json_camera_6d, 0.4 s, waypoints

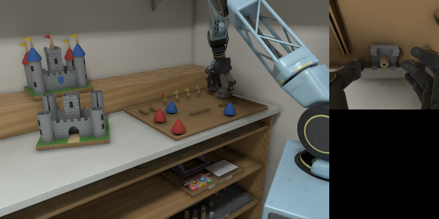R 311 -110 1456, 22 85 48, -53 -31 79, 71, tips 0 -48 176, 30 61 178, 0 46 178, -30 58 178. Camera 455, -2 -94 -34
{"arm": {"position": [0.311, -0.110, 1.456], "rotation": [-0.818, 0.424, -0.388, -0.533, -0.307, 0.789], "gripper": 0.071, "thumb": [0.000, -0.048, 0.176], "index": [0.030, 0.061, 0.178], "middle": [0.000, 0.046, 0.178], "ring": [-0.030, 0.058, 0.178]}}

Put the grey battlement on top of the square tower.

{"arm": {"position": [0.311, -0.111, 1.457], "rotation": [-0.827, 0.383, -0.410, -0.533, -0.304, 0.790], "gripper": 0.071, "thumb": [0.000, -0.049, 0.176], "index": [0.030, 0.056, 0.178], "middle": [0.000, 0.046, 0.178], "ring": [-0.030, 0.054, 0.178]}}
